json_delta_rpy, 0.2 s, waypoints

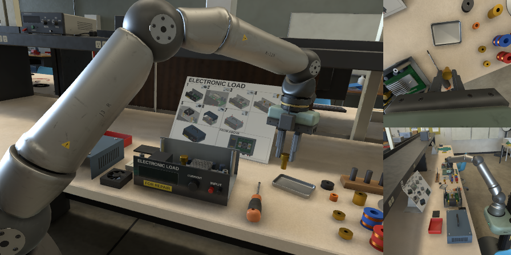R 458 -424 138, -1 0 -100, -39 -92 0, 23. Base. Camera -194 -362 388, 91 28 -30, 31 -95 6

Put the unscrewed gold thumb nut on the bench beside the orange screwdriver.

{"arm": {"position": {"x": 0.4, "y": -1.9, "z": -30.8}, "rotation": {"roll": -0.1, "pitch": -0.5, "yaw": -2.4}, "grip": 0.00}, "base": {"forward": -0.1, "left": 0.0, "turn_left": 0.0}}
